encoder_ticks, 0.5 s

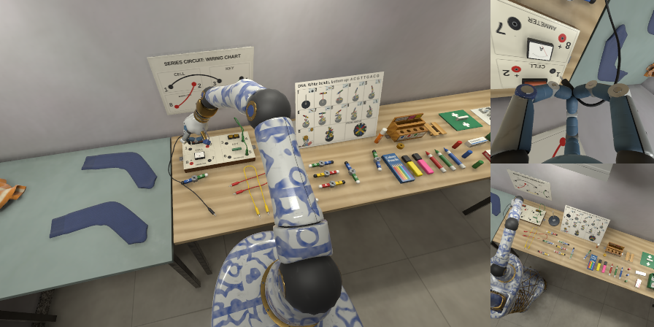R joints 4 60 25 67 10 42 -79, 688 210 135, 17 48 -86, 16 84 51, 5, tips 0 -10 132, 10 5 132, -9 5 132. Torso joints 578. Base. Head -14 53. Camera 12 133 814, 58 -15 -80, -24 -97 0
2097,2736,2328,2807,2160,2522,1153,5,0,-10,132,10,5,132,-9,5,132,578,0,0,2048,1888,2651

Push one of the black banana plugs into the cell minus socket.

2124,2899,2391,2618,2200,2579,1085,0,0,-10,132,7,4,130,-7,4,130,578,0,0,2048,1888,2649
